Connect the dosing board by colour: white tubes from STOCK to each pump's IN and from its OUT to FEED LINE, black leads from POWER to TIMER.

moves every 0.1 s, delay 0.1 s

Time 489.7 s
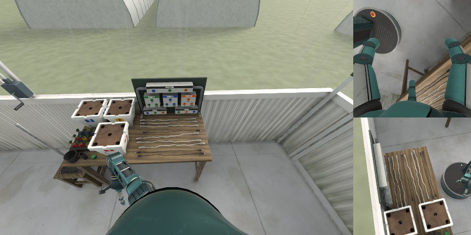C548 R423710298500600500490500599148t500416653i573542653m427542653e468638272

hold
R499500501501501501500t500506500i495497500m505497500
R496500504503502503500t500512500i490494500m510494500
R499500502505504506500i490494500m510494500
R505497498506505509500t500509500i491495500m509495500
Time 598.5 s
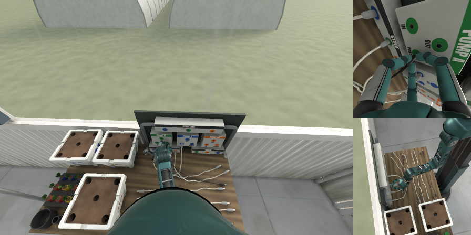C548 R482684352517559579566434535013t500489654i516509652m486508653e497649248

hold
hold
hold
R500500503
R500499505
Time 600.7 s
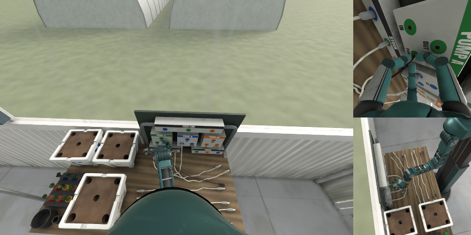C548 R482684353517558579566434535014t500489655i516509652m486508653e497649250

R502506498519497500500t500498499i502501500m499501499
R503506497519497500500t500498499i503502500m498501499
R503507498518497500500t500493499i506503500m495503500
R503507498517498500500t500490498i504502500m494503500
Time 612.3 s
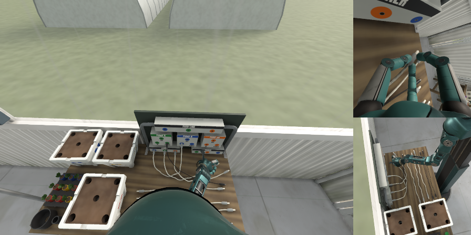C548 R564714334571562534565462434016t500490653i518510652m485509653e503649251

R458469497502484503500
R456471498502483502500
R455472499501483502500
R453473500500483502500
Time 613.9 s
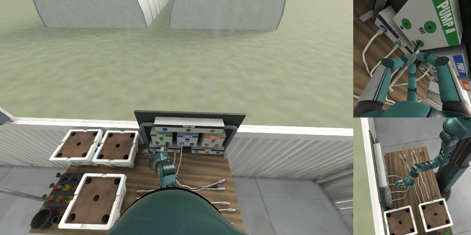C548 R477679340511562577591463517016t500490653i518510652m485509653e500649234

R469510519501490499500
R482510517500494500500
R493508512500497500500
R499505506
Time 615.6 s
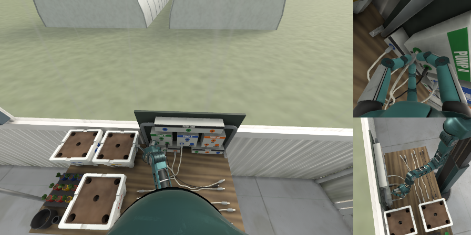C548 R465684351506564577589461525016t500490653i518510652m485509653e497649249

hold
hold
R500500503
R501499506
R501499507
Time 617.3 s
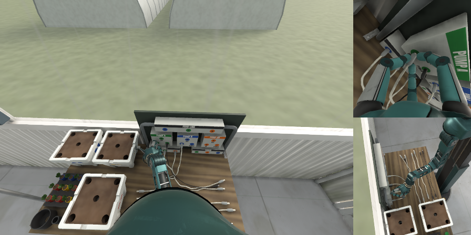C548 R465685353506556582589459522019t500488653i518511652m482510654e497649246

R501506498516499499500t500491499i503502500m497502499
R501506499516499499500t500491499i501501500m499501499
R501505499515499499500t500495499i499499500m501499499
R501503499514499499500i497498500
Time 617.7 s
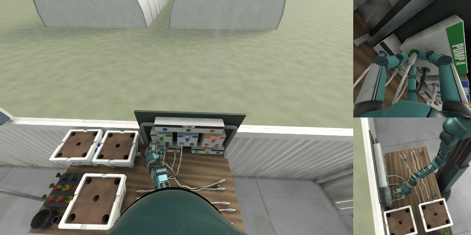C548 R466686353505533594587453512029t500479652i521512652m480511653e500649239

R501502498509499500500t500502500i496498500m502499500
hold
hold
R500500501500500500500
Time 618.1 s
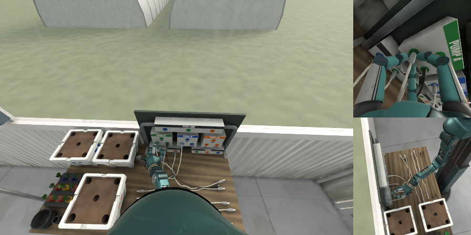C548 R466687352504522597587452507024t500480652i518510652m482510653e501649237

hold
Rt500502500i498499500m503498500
Rt500504500i496498500m505497500
Rt500504500
Rt500504500i496498500m505497500
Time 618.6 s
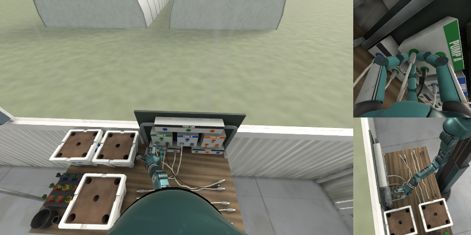C548 R466687353504522597587451507020t500482652i516509652m484509653e501649237

Rt500504500i496498500m505497499
Rt500504500i496498500m501500499
Rt500499500i496498500
Rt500508496i490494494m512493493
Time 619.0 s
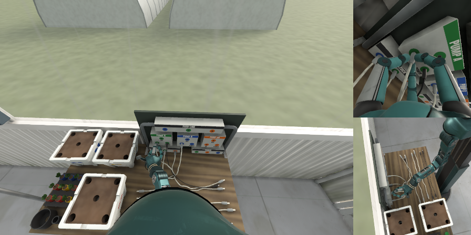C548 R466687352504522597587452508013t500486653i512507653m487508653e501649237

Rt500523485i473484478m531482477
Rt500531479i465480467m539478466
R500500500i467481469m537478467
R500499501t500529481i467481471
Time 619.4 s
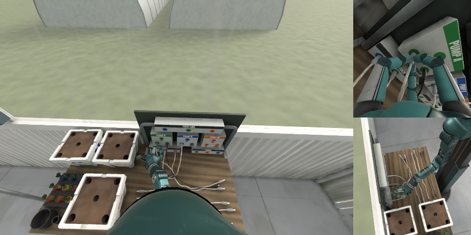C548 R466687353504522597587451507008t500487651i510506651m488507652e501649237

R500498503
R500498506
R500498508t500532477i464480465m540476461
R500498510t500535473i461478459m543475455
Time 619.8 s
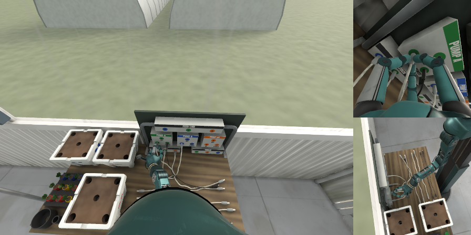C548 R466687354504523597587451508008t500488651i510506651m488507652e500649239

R500498512t500538469i459476453m545473449
R501498514t500537470
R501498515i459477454
R501498517i459476453
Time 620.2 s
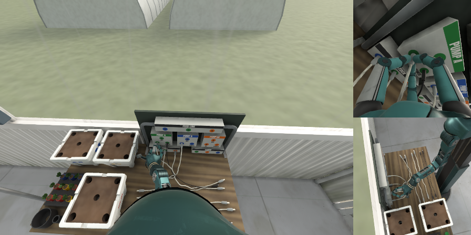C548 R466687355504523597587452508007t500488651i509505650m488507652e500649241

R501498519
R501498519
R501497519
R501497520
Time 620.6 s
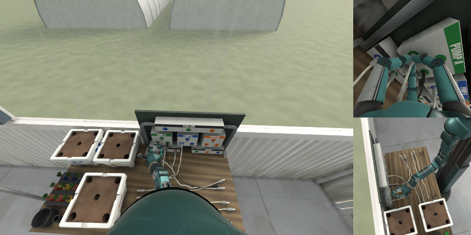C548 R466687357504523597587451508007t500488651i509505650m488507651e500650243

hold
hold
R501498515
R501499511
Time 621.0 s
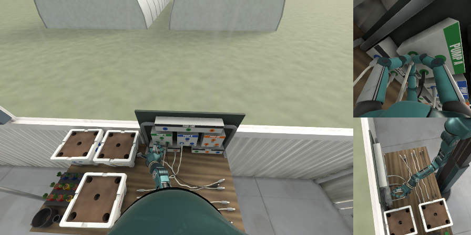C548 R466686357504523597587452508007t500488651i508505649m488507651e500650243

R501499507
R501500504
R501500500
R501500497
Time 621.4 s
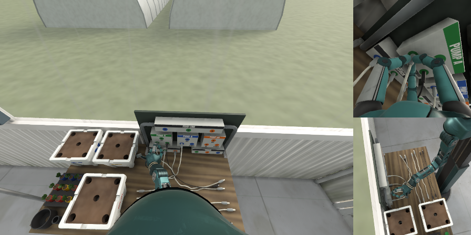C548 R466686355504523597587451508007t500488651i508505649m488507652e500649240

R501500497
hold
hold
Rt500521487i476486481m528484479
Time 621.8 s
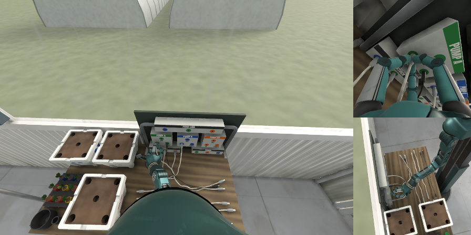C548 R466686354504522597587451507007t500488651i508505650m488507652e500649238

Rt500501500i499500500m501500500
Rt500499500i501500500m499500500
Rt500499500i501501500
Rt500499499i501500499m499500499
Rt500499499i501501499m499501499
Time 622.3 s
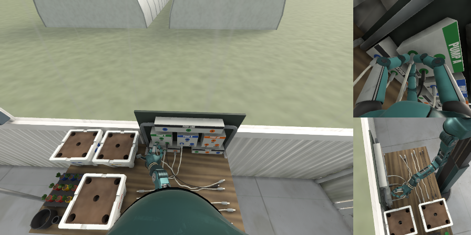C548 R466686354504522597587452507013t500485652i510506651m486508653e500649239

Rt500498499i502501499m498501499
Rt500498499
hold
Rt500499501i503502502m498501501
R500497496499500500500t500498502i504502502
R500492488497500500500i504502502
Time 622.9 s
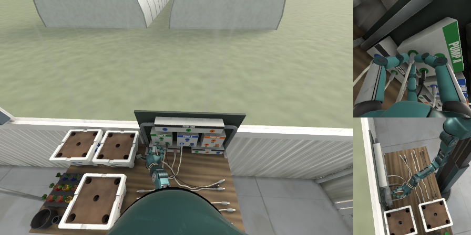C548 R466686354504522597587452507018t500482651i513507650m484509652e500649238

R502485482494502500500i503502501
R506478479489504500500t500499500
R513478480487508501500
R520483484487512501500
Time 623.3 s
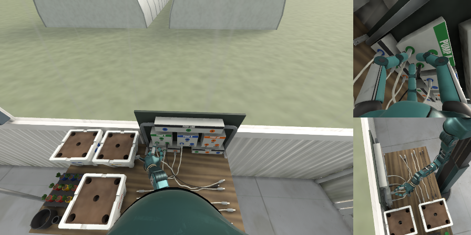C548 R467680347507532594587453510023t500480652i517510652m483510653e503649233

R525489487489514501500
R528494487490515501500
R529498488492516500500
R530500489493517500500
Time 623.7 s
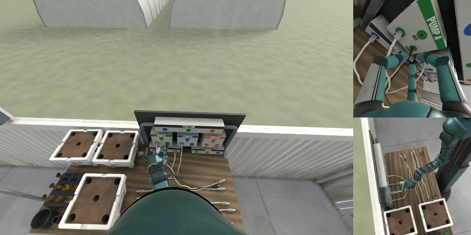C548 R478675339524549584589455501023t500480652i517510652m483510653e504648230

R531502489493518501500
R532504489494518501500
R532506490495517501500
R533508490495517500500
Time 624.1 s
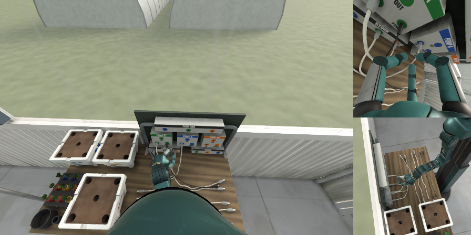C548 R492677334543557570588455482024t500480652i517510652m483510653e503648229

R533510489495518500500
R534512490495518501500
R535514490495517501500
R536516489496517501500
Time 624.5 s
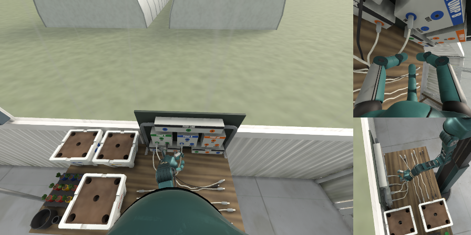C548 R508681329559562551581454463024t500480652i517510652m483510653e502648229

R537518487497518501500
R538521485498518501500
R539524483499517501500
R539526480500516500500
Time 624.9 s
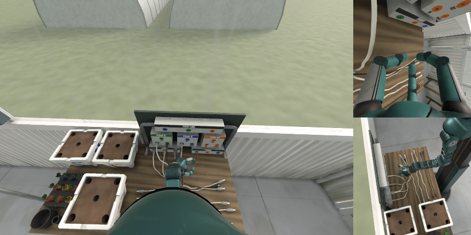C548 R525689323569566531569453445024t500480652i517510652m483510653e499648229

R537528478502515500500
R535530477504514499500
R533532477505512498500
R531534477506510498500
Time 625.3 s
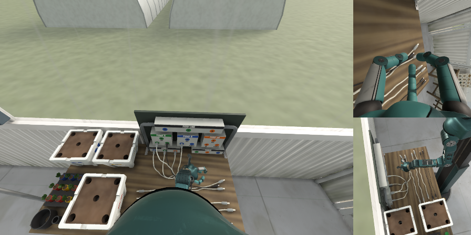C548 R542702313574565515554455429024t500480652i517510652m483510653e495648227

R526535479506509497500
R519534484505506497500
R512527490503503497500
R505518495501502498500
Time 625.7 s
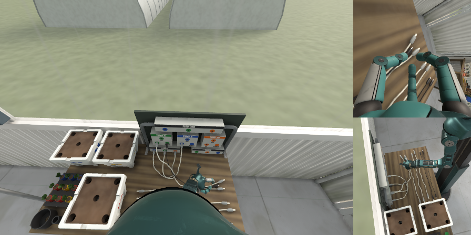C548 R553717304578562510543460419024t500480652i517510652m483510653e492648228

R501511499
R500505500
hold
hold
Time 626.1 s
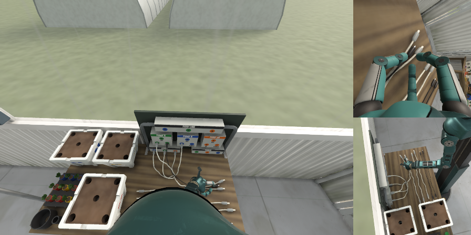C548 R555722302579560509540460418024t500480652i517510652m483510653e493648230

hold
hold
R507502501500501500500t500502500i498499500m503498499
R514503501t500509496i490494495m511493494
R516503502500502500500t500503499i497498499m504498498
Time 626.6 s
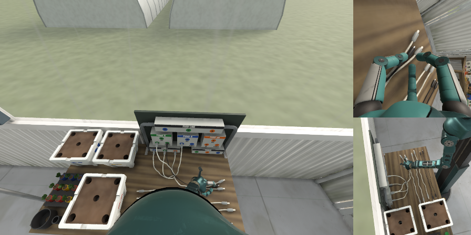C548 R557723303579560509540460417021t500481652i516509652m484509652e493648231

R515504501t500499501i502501501m498501501
R511507501
R505511500
R502510501
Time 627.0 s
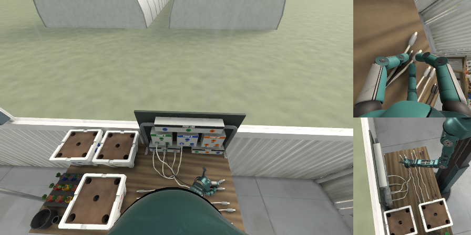C548 R562726303579560508538460417019t500482652i516509652m485509652e494649235

R500508500
Rt500497501m498501501
R500507499500501501500t500496501
Rt500495502m497502502
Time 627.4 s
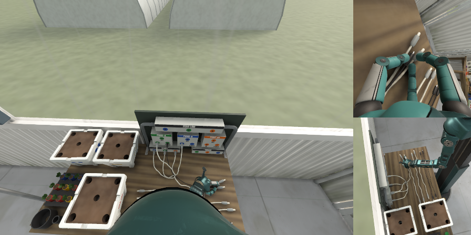C548 R563727304580559508538460417018t500484651i516509652m486508651e496649238

Rt500494502m496502502
Rt500493503
R500505499m495503503
R502501499t500492503
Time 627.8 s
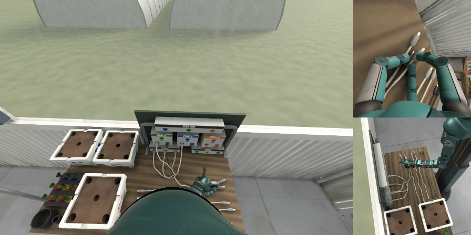C548 R563727304580559508538461416018t500484651i516509652m486508651e496649238

R503500499t500492503m494503503
R504502500t500492503m494503503
R504504500
Rt500494503
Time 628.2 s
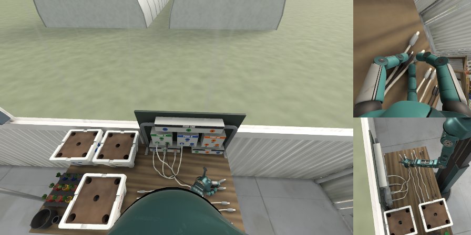C548 R564726304580560508538460416021t500481652i516510652m484509652e495649237

Rm495503502
Rt500494503
hold
Rt500502500m502499500
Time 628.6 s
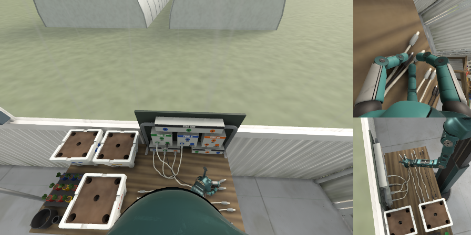C548 R565726304580560508538461416021t500481652i516510652m484509652e496649238

Rt500504501m507496497
Rt500504501
Rt500505500m507496496
Rt500506499m506496497
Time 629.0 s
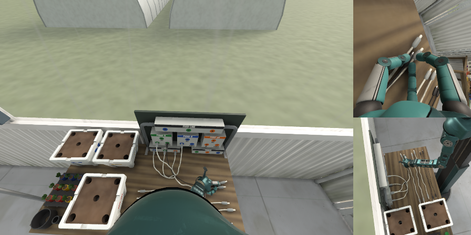C548 R564727304580560508538461416014t500486653i516510652m489506650e495649238

Rt500506500m506496497
R500502499m507496496
Rt500506499
Rt500508497
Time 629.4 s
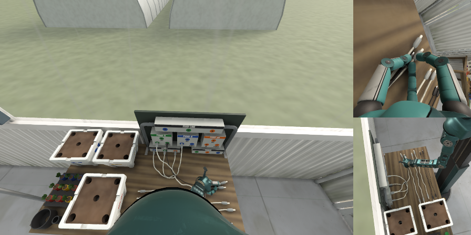C548 R565727304580560508538461416011t500489654i516510652m490506650e496649238

Rt500511495
Rt500512494
Rt500513492
hold
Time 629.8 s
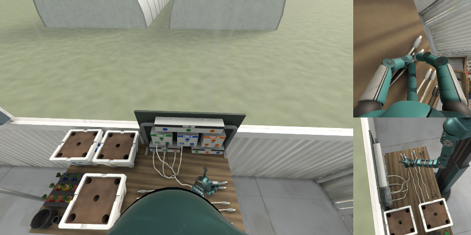C548 R565727304580560508538460416010t500492653i516510652m488507651e495649238

hold
hold
hold
hold
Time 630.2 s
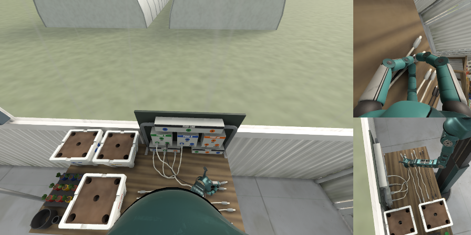C548 R565727304580560508538460416010t500495650i516510652m486508651e495649238

R499495503
R498488508
R497490516
R496496521
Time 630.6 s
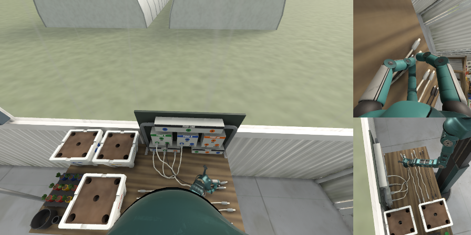C548 R564724306580560508538460416004t500500648i516510652m490506650e495649237

R496499524
R496501523
R497506517
R498510509
